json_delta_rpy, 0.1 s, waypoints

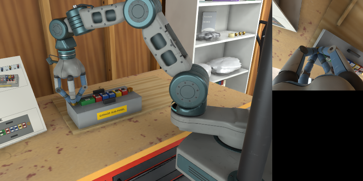R 549 345 110, 0 -1 -100, -35 -94 1, 6, tips 0 -13 158, 16 0 159, 0 13 158, -12 0 158. Base. Camera -245 622 476, 75 -54 -39, -59 -81 -1

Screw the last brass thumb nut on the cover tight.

{"arm": {"position": {"x": -0.3, "y": -0.2, "z": 0.8}, "rotation": {"roll": 0.2, "pitch": 0.5, "yaw": 28.5}, "grip": 0.02, "thumb": {"thumb_x": 0.0, "thumb_y": 0.2, "thumb_z": -0.3}, "index": {"index_x": -3.6, "index_y": 0.0, "index_z": -1.9}, "middle": {"middle_x": 0.0, "middle_y": -0.7, "middle_z": -0.2}, "ring": {"ring_x": 0.6, "ring_y": 0.0, "ring_z": -0.4}}, "base": {"forward": 0.4, "left": 0.0, "turn_left": 0.0}}
